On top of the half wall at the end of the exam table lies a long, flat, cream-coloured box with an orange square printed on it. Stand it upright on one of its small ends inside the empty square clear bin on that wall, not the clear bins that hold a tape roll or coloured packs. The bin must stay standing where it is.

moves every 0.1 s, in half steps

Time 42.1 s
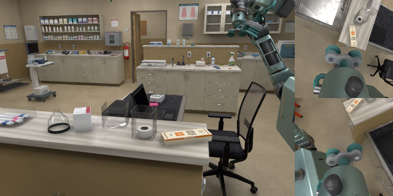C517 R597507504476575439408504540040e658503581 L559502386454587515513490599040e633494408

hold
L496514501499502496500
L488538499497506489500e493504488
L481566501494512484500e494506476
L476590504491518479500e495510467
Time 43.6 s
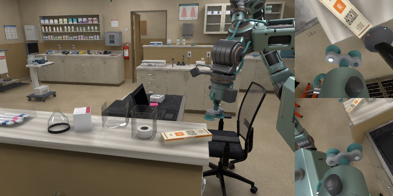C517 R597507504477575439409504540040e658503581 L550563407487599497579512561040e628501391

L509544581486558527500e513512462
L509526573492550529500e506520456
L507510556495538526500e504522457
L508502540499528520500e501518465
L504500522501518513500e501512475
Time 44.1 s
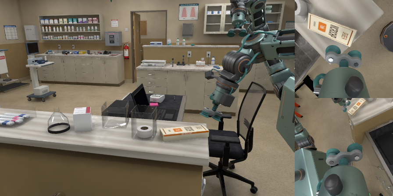C517 R597507504476575439409504540040e658503581 L553569425463593500591536522040e629505382

L502500509
hold
hold
L499502502501500498500
L498510508500500485500e470508512
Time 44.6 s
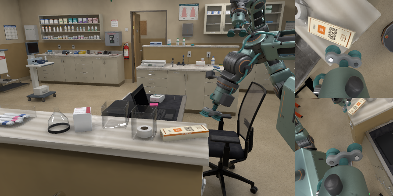C517 R598507504476575438409504540040e657503581 L553570426463593501591537519040e629506380

L496516515500500469500e448508531
L493524519500500463500e444502545
L492528521499500466500e451500549
L496528515498500470500
L497526510499500475460
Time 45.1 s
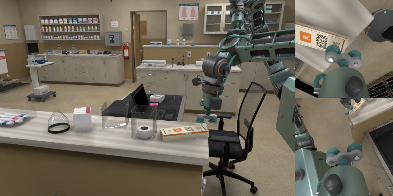C517 R597507504476575438409504540040e657503581 L551577431492600500598508519040e616507391

L501524504501500482500
L501522502501500488500
L500520500
L500518500
L499510502
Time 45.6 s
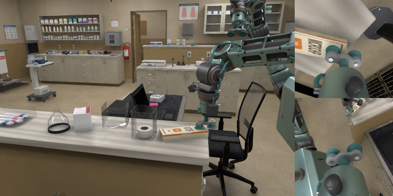C517 R597507504476575439409504540040e657503581 L551582431499600500598501519000e611509394

hold
hold
hold
L500478500502490499500
L500448500507478506500
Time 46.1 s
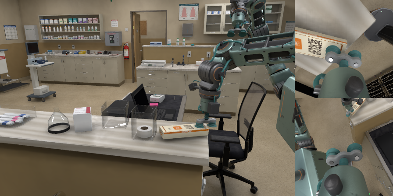C517 R597507504476575439409504540040e658503581 L551578431495600500597505524000e613509393

L500420500511466513500
L501406498514456518500
L500404500517452521500
L498410501521452520500
L493416502524454519500
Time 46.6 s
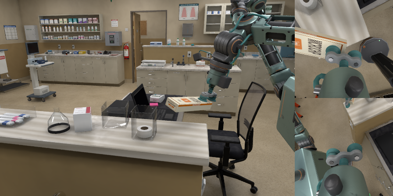C517 R598507504476575438408504540040e657503581 L551556432473596507579518559000e624505387

L489420501526454518500
L487426503530456519500
L486430504532458519500
L482438505534460518500
L476444506536460518500
